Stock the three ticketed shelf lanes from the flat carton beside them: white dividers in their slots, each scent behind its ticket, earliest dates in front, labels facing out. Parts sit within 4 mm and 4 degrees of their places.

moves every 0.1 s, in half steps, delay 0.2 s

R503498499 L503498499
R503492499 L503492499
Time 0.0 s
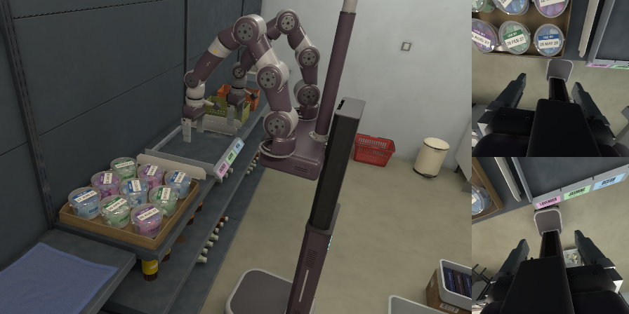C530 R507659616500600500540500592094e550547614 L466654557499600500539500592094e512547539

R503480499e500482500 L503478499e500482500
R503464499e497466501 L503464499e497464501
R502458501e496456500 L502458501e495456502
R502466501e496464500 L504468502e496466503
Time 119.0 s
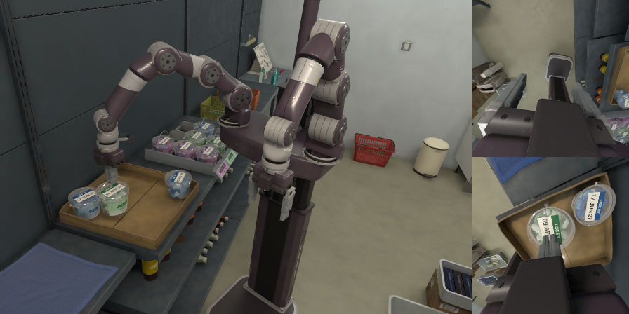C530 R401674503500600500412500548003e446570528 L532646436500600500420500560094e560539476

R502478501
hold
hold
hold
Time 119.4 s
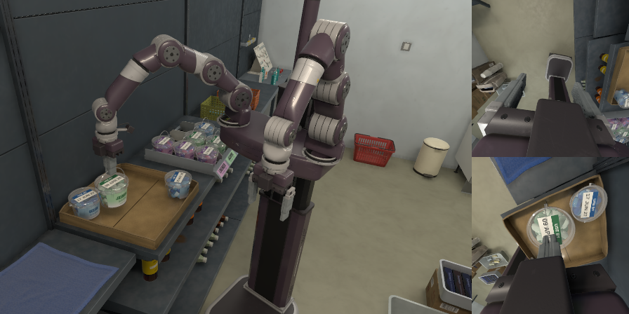C530 R401669503500600500412500548003e448567529 L532646436500600500420500560094e560539476

hold
hold
R504496502
R504498502
hold
R504496502
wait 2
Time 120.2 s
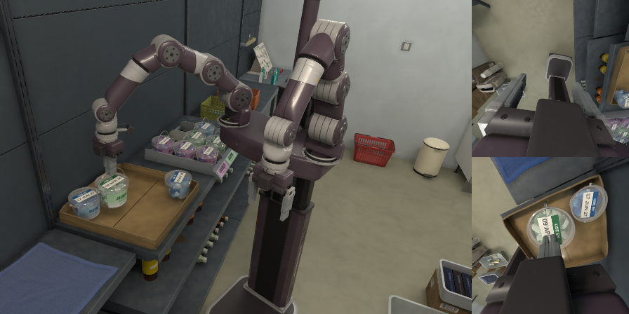C530 R401669503500600500412500548003e448567529 L532646436500600500420500560094e560539476

B492497500
B477492500
B462487500
R509490518497500501500 B453484499
B450484499
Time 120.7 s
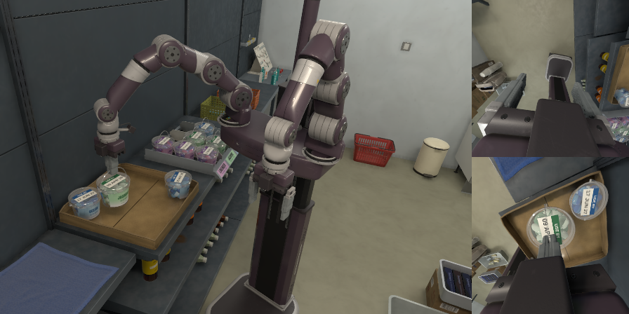C530 R404670510500600501412500548003e451566538 L534647442500600500420500560094e563538485

R503494508 B455485499
B465488500
B481494500
hold
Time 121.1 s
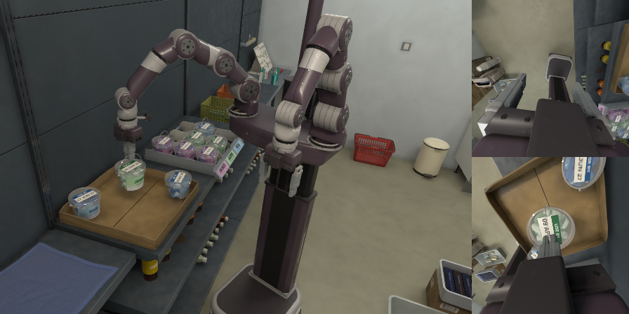C530 R411668533500600499412501548003e456567556 L541645466499600499420500560094e569539503

hold
hold
hold
hold
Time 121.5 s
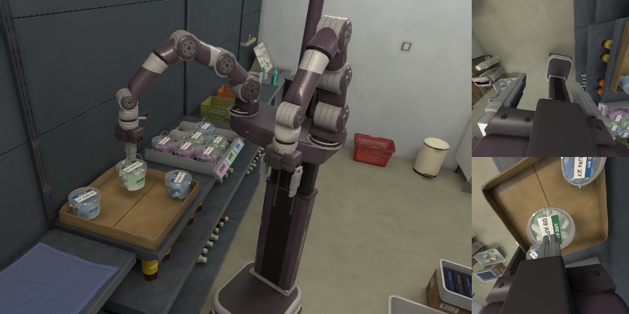C530 R411670530500600500412500548003e457567557 L540646463500600500420500560094e569539504

hold
hold
hold
hold
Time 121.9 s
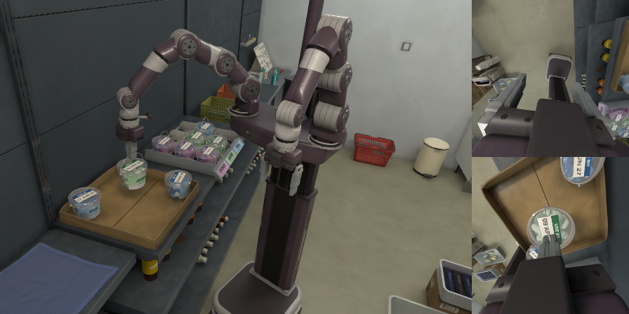C530 R411669533500600499412500548003e457567558 L541645465499600499420500560094e569539505

hold
R507490526
R511486554500498500500
R516480586
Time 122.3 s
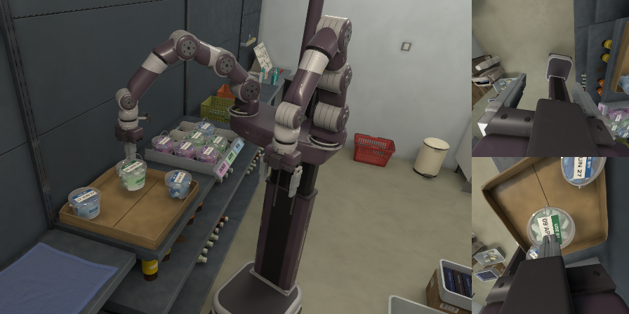C530 R411669533500600500412500548003e457566559 L541646464500600500420500560094e569539505

R517478606500496500500
R518476622500496500500
R517474629502496501500
R518474631503496499500
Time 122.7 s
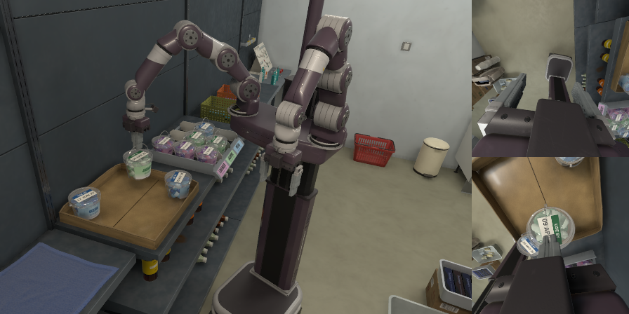C530 R414666554500600499411500546003e459558570 L541646465499600500420500560094e569539505

R521474630503496499500
R521474633500496500500
R520474632500494500500
R519474634
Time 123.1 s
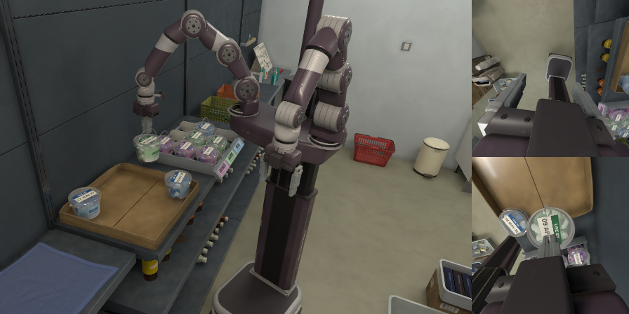C530 R417661582500600499410500543003e463552586 L541646464500600500420500560094e569539504

R519478634502496501500
R520484632502496501500
R520490632502496501500
R519494634502496501500
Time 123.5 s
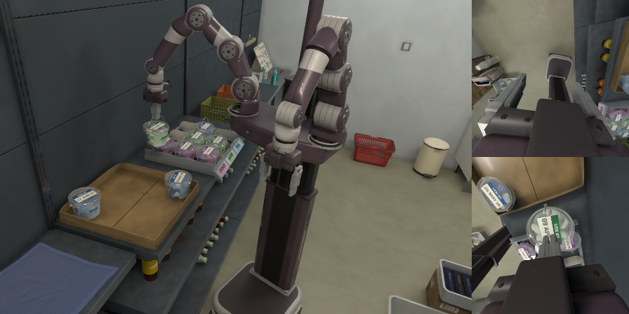C530 R421658610500600499408500540003e466549600 L541646465499600500420500560094e569539504

R518496636502494501500
R521496635
R521496635502496501500
R521496635502496501500
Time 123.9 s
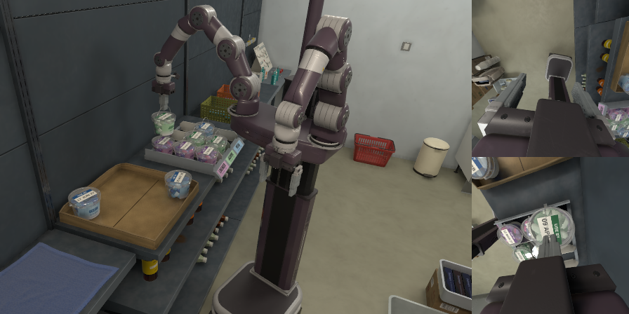C530 R424657638500600499407500537003e468552615 L541646465500600500420500560094e569539504

R519498634503494499500
R518510631
R517528620502496501500
R512568575501496503500
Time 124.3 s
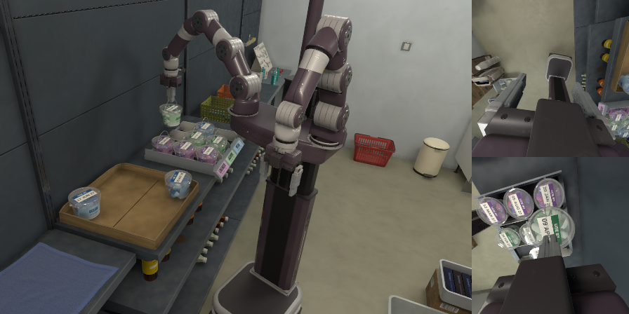C530 R428658665501600500406501533003e469559630 L541646465499600500420500560094e569539504

R507604530502494501500
R503614504
R500600496500496500500
R503572495
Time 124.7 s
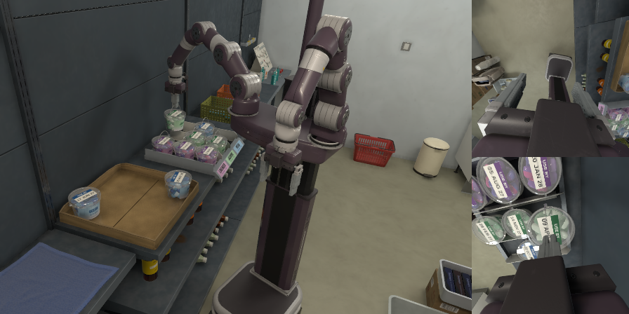C530 R429677676500600500405500530003e465573639 L541646465499600499420500560094e569539504

R501542498
R503520499
R503506499
hold
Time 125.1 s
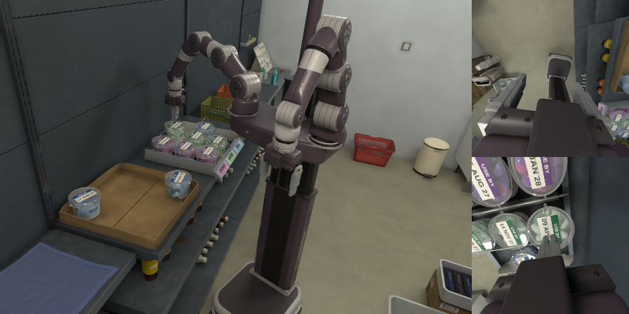C530 R429689676500600500404500529003e462581642 L541646465499600500420500560094e569539504

hold
hold
R501496498
hold
R502496496
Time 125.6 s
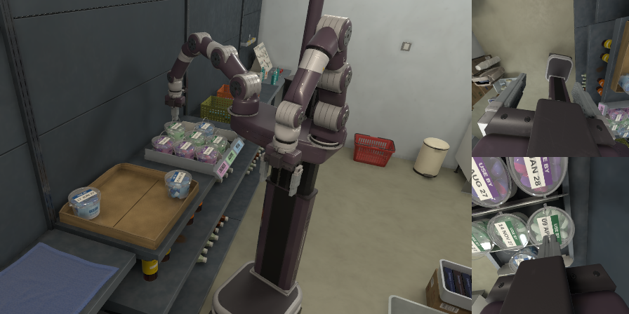C530 R429690675500600500404501529003e462582642 L541646465500600499420500560094e569539504

R502496496
hold
hold
R500506500
R499516502500498500500
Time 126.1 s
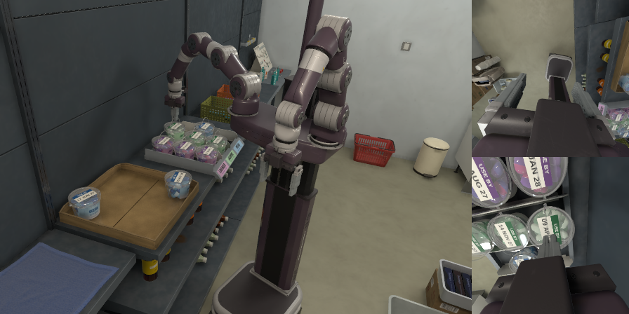C530 R429690675500600500404501529003e462582642 L541646465499600499420500560094e569539504

R502524501
R502524501
R503518499
R503508499
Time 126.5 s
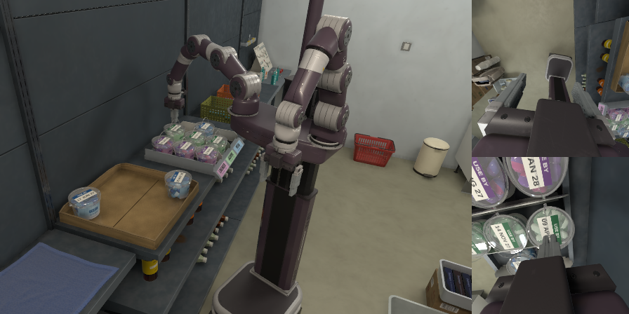C530 R428694676501600499404501528003e461586643 L541646465499600500420500560094e569539504

hold
hold
R501496498
hold
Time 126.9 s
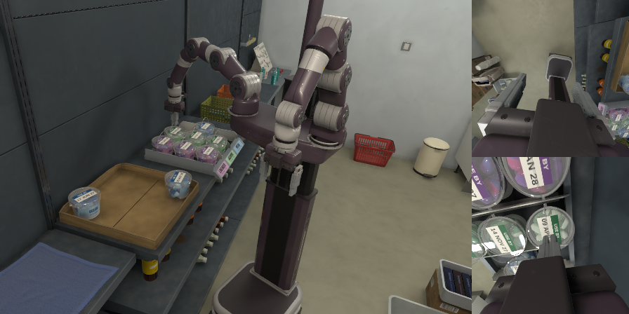C530 R428697676501600499404501528003e461587643 L541646465499600500420500560094e569539504

R503498499502500501519
R503496499
hold
hold
hold
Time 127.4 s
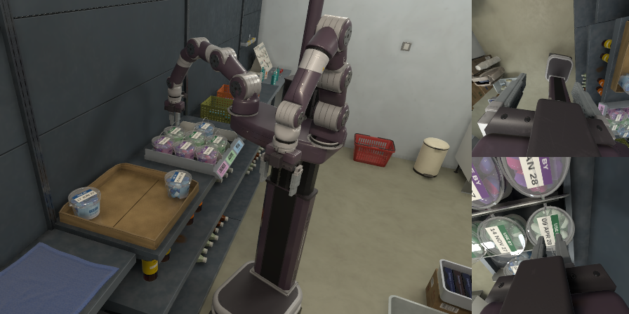C530 R428696676500600500404500528022e461587643 L541646465499600500420500560094e569539504

hold
R503494499
R503476499
R503458499
R503454499
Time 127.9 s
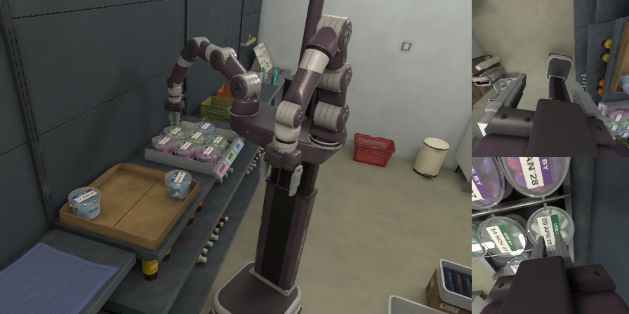C530 R428695676500600500404500528022e461586643 L541646465500600499420500560094e569539504

R503462499
R503478499
hold
R500498500
